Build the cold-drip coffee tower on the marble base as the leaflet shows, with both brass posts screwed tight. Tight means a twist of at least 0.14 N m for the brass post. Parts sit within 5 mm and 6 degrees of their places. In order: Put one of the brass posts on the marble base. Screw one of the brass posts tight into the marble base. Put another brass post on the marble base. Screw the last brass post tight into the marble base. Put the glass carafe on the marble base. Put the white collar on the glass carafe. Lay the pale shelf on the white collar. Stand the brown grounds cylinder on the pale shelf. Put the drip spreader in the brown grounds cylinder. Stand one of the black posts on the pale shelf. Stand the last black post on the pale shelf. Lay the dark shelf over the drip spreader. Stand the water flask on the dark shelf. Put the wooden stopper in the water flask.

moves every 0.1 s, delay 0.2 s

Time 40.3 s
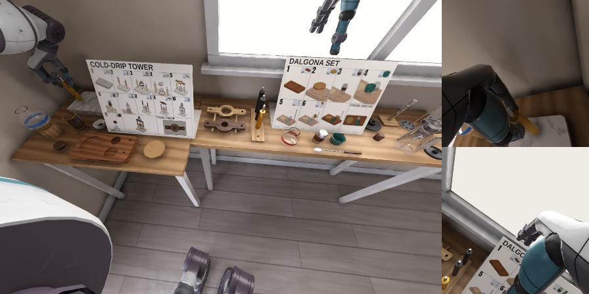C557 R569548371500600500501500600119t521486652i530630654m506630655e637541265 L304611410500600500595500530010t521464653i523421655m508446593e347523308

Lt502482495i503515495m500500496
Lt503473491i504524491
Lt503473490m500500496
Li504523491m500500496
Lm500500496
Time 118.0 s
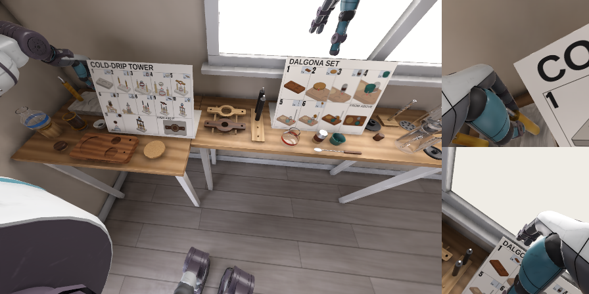C557 R569548371500600500501500600119t521486652i530630654m506630655e637541265 L345610407499600500490500400007t521461653i524423654m509444578e326553269

L502500500500537499500i502513496
L502500500499538499500i502512496
L502500500499538500500t503486496
L502500500499539500500
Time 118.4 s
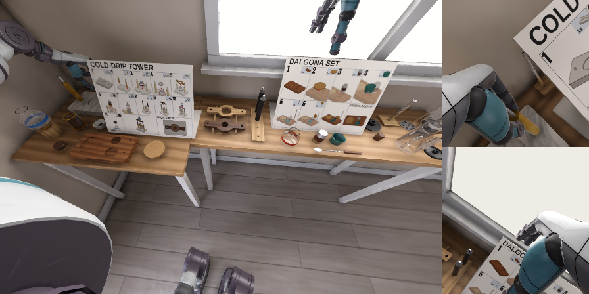C557 R569548371500600500501500600119t521486652i530630654m506630655e637541265 L345610407500600501448500415007t520461653i524423654m509444578e328547276

L502500499499539500500t504484495i502513496
L503500499499539500500t504482495i502515496
L503500499499539500500t504481494i502516495
L503501499499537500500i503517495
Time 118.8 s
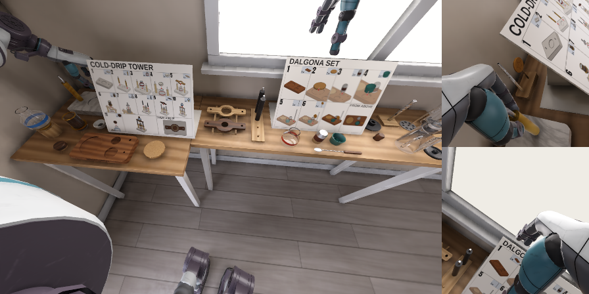C557 R569548371500600500501500600119t521486652i530630654m506630655e637541265 L345610407499600501411500454007t520461653i524423654m509444578e336530294

L503501499499525500500t504482494i502516495
L503501499498511500500t504483495i502514496
Li502512496
hold
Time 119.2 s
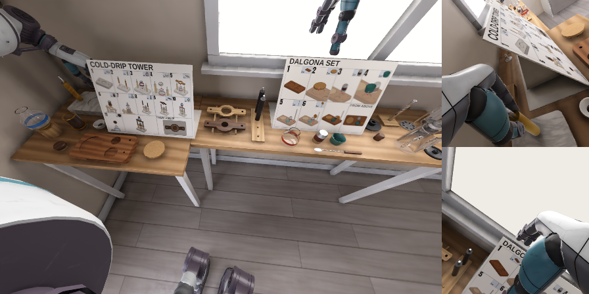C557 R569548371500600500501500600119t521486652i530630654m506630655e637541265 L345610407500600501400500495007t521462653i524425654m509444578e346526308

L502501498499499501500t503486496i501509497
L501501499499494501500t501495499i500504499
L500501499499486500500t500501500i500499500e484509480
L499501498500473500500e469518461
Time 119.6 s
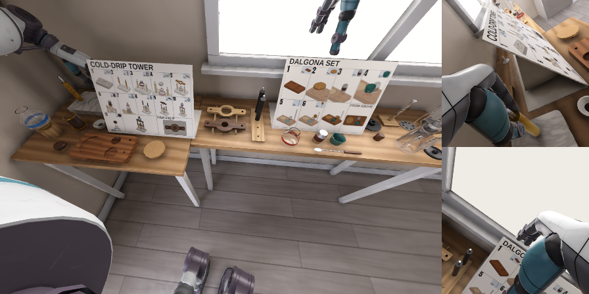C557 R569548371500600500501500600119t521486652i530630654m506630655e637541265 L346610407500600500400500493008t521463653i524425654m509444578e346526308

L498501498500461500500t501500500
L498499498501456500500t501500500i500499500
L499499499501458500500t501502500i500498500
L499499500502460500500t500505500i499495500m500501504
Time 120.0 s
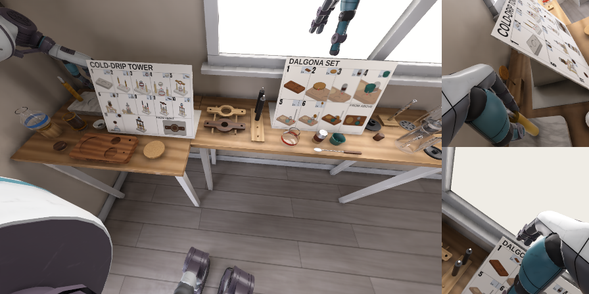C557 R569548371500600500501500600119t521486652i530630654m506630655e637541265 L345610407499600498414499449011t521464653i524422654m509444578e334534290

L500500501502461500500t500504500i499494500m500501507
L500500500502462500500m500500507
L500499500502463500500i499498500m500499506
L500499500502463500500i500501500m500499505e494512480
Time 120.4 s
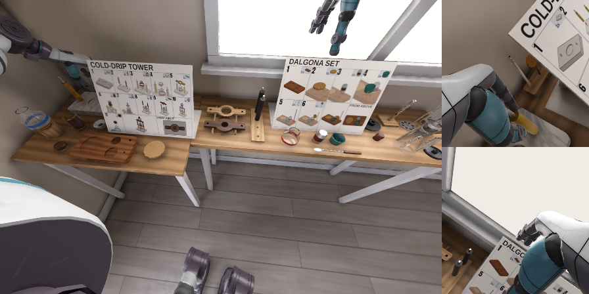C557 R569548371500600500501500600119t521486652i530630654m506630655e637541265 L345611407500600498447498415017t521468653i523416655m509445583e327548275

L500499500502463500500i500501500m500500503
L500499500501463501500m500500503
L500498501501462501500m500500502e500505498
L500498501501461501500m500500502
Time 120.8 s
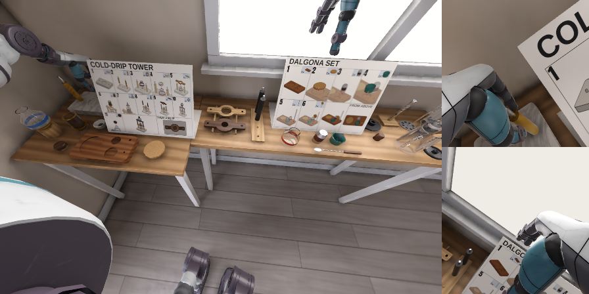C557 R569548371500600500501500600119t521486652i530630654m506630655e637541265 L345610406501600499496499400018t521468653i523416655m509444589e326551269

L500499500501459501500m500500502
L501499500501457501500
L501499501501456502500m500501502
L501498501501470502500
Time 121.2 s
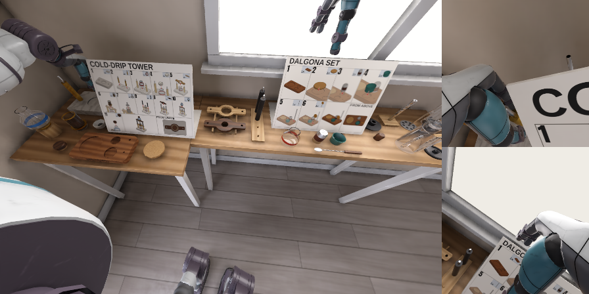C557 R569547371500600500501500600119t521486652i530630654m506630655e637541265 L345610406501600499549498413018t521468653i523416655m509445591e327548274

L500498501501487502500
L499499500500497501500
hold
hold
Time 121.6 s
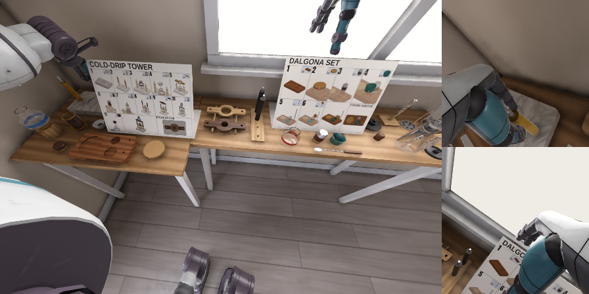C557 R569548371500600500501500600119t521486652i530630654m506630655e636541265 L345610406500600500576500435017t521468653i523416655m509445593e329543279

hold
hold
L501500501
L501500501
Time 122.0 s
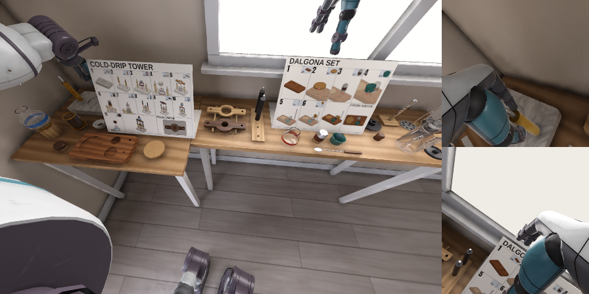C557 R569547371500600500501500600119t521486652i530630654m506630655e637541265 L345610406500600500576500435017t521468653i523416655m509445593e329542280

hold
hold
Lt500496500i500502500
Lt500494500i500504500
hold
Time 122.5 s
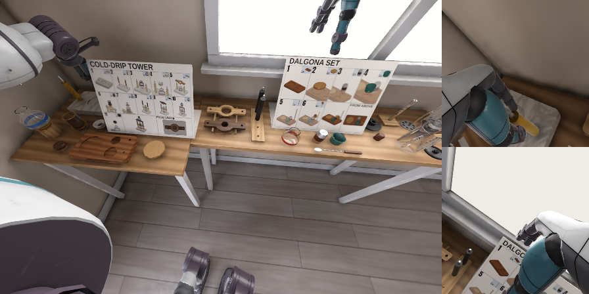C557 R569547371500600500501500600119t521486652i530630654m506630655e637541265 L345610407500600500576500435015t521467653i523417655m509445593e329542280

Lt500495500i500504500
Lt500500499i500504500
Li500504500
Lt501493498i501504499
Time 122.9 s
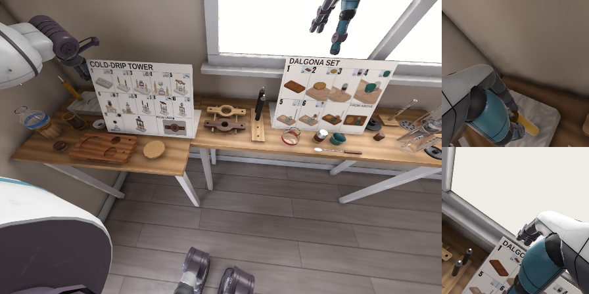C557 R569547371500600500501500600119t521486652i530630654m506630655e637541265 L345610407500600500576500435010t521463653i523421655m509445593e329542280

Lt502484496i502511496m500500496
Lt502482496i502513496
Li502513496
Lt502481495i503516495m500500496
Lt502479493i503519493m500500496
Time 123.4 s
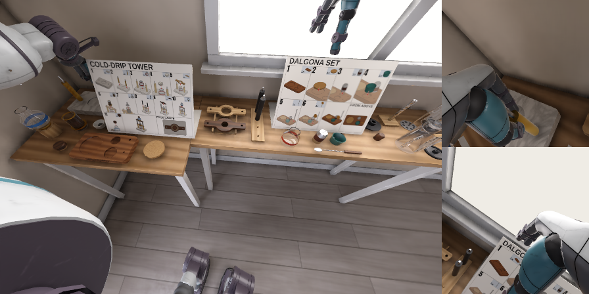C557 R569547371500600500501500600119t521486652i530630654m506630655e637541265 L345610407500600500576500435007t521461653i524423654m509445589e329542280

L500500501500503500500t502477492i503520492m500500496
L500500501500509500500t502476492i503522492m500500496
L499500501500519500500t503476492i504521492m500500496
L499500501500532500500i504522492m500500496
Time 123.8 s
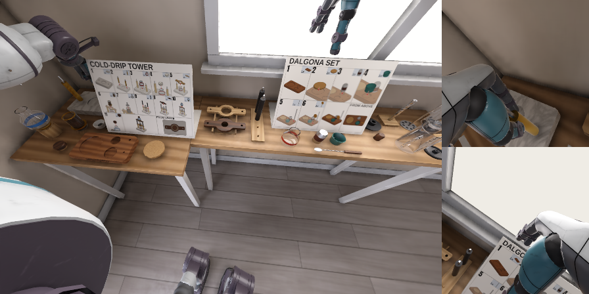C557 R569547371500600500501500600119t521486652i530630654m506630655e636541265 L345610407500600500574500433006t521461653i524424654m509445585e329543279

L499500501501541499500i504521492m500500496e492521473
L499500501501541499500
L499499501501539499500
L500499501501537499500
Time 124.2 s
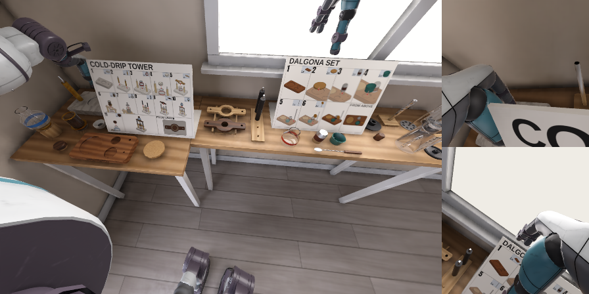C557 R569547371500600500501500600119t521486652i530630654m506630655e637541266 L346610407500600499537499407006t521461653i525424654m509445580e326550271

L500499501501537499500
L500499501500536499500
L500499501500536499500
L500500501500537499500
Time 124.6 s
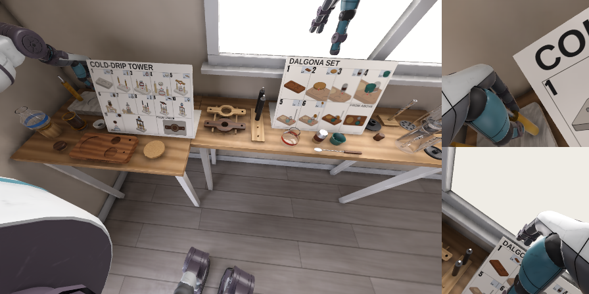C557 R569548371500600500501500600119t521486652i530630654m506630655e637541265 L345610407499600500479499402006t521460653i525424654m509445579e326552270

L500500501500537499500
L501500501500537499500
L501500501499538499500
L501500501499539499500t505476492m500499499
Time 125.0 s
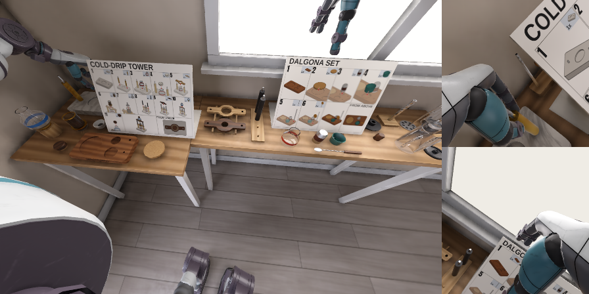C557 R569548371500600500501500600119t521486652i530630654m506630655e637541266 L345610407499600500439500421006t521460653i525424654m509445579e329544279

L501500502499540500500
L502500502500539500500
L502500501499538500500
L503501501499528499500
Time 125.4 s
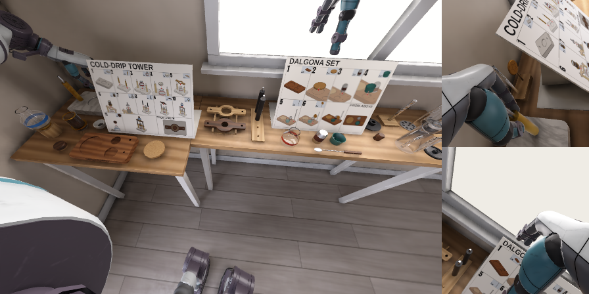C557 R569548371500600500501500600119t521486652i530630654m506630655e637541265 L345610407499600500406499465006t522460653i525424654m509444578e340528299

hold
Lt503475491
L502500500499501500500
hold
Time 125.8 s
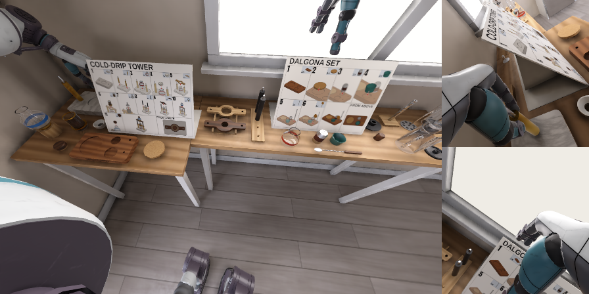C557 R569548371500600500501500600119t521486652i530630654m506630655e637541265 L345610407500600501400500495006t522461653i525424654m509444578e347526308

hold
L501500500500500500500t504474491i502522492
hold
hold
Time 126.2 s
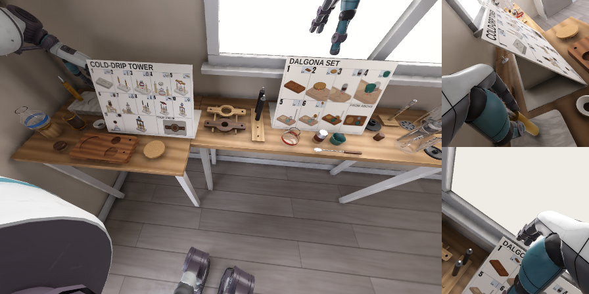C557 R569548371500600500501500600119t521486652i530630654m506630655e637541265 L345610407500600500400500496006t522461653i525424654m509444578e347526309

L501500501
hold
L500500500
hold
hold
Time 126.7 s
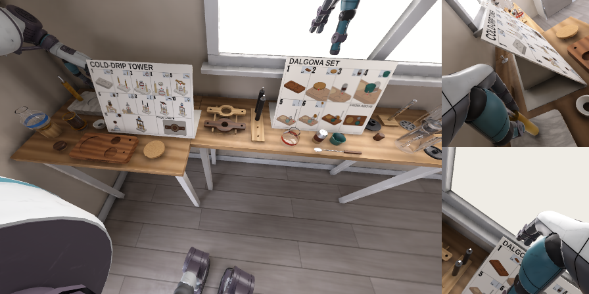C557 R569548371500600500501500600119t521486652i530630654m506630655e637541265 L345610407500600500400500496006t522460653i524423654m509444578e347526309

hold
L502500501500493500500t502484496i502514496
L502501502500484500500t500497499i500502499e482510479
L501501501500471500500t499500500i500499500
L499500500500461500500t500500499
L500500499501457500500t501500500i500499500
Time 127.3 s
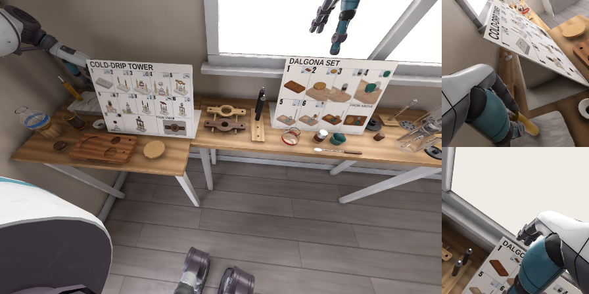C557 R569548371500600500501500600119t521486652i530630654m506630655e636541265 L345610407499600499402499481008t521462653i524423654m509444578e341529301

L500500499501459499500t501500500i500499500
L500499500502461499500t501503500i499496500e478540454
L500499500502462500500t501504500i499496500
L500500500501462500500i499498500
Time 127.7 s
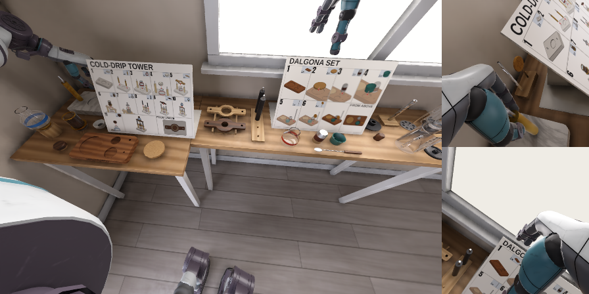C557 R569547371500600500501500600119t521486652i530630654m506630655e637541266 L345610407500600498428499431010t521463653i524421654m509444578e330542281

L500499500501462500500t501503500m500501504
L500499500502463500500t500502500i500499500m500501507
L500500499502464501500m500500507
L500500499501464501500m499500508
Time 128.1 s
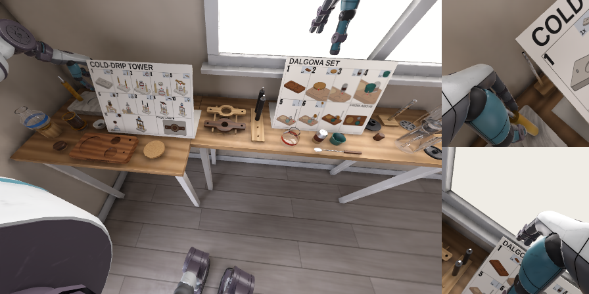C557 R569548371500600500501500600119t521486652i530630654m506630655e637541265 L345610407500600499479499402016t522467653i523418654m509445582e326551271

L500500500500463501500m500500503
L500500500500461501500i500499500m500500503
L500501500501459501500m500500503
L501500500501457501500
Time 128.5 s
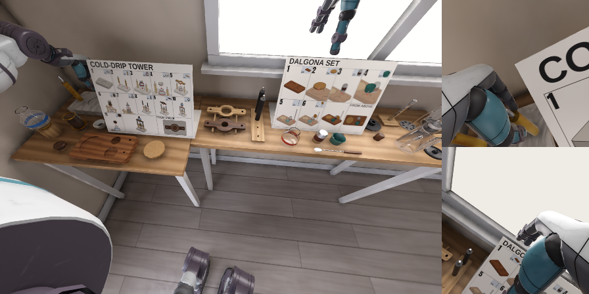C557 R569548371500600500501500600119t521486652i530630654m506630655e637541265 L345610407501600499531499405017t522468653i523416654m509445588e326551270

L501500500500457501500m500500503
L500499501500471502500m500500502
L500500500499488502500m500500502
hold
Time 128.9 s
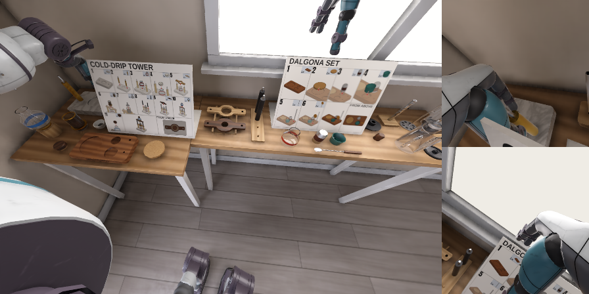C557 R569548371500600500501500600119t521486652i530630654m506630655e636541265 L345610407501600501575500434017t522468653i523416654m509445592e329543279

hold
hold
hold
Lt500497500i500501500
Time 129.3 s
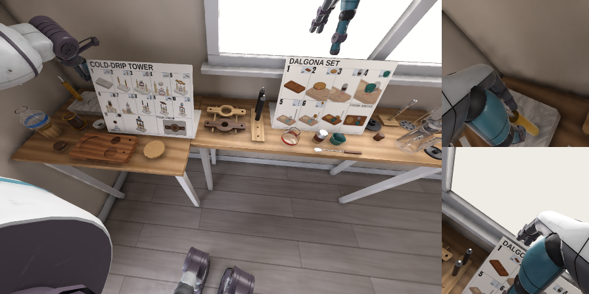C557 R569548371500600500501500600119t521486652i530630654m506630655e637541266 L345610407500600500576500435017t522468653i523416654m509445593e329542280

Lt499496500i500505500
L499500500i501508500
Lt500496500i500503500
Lt500497500i500503500
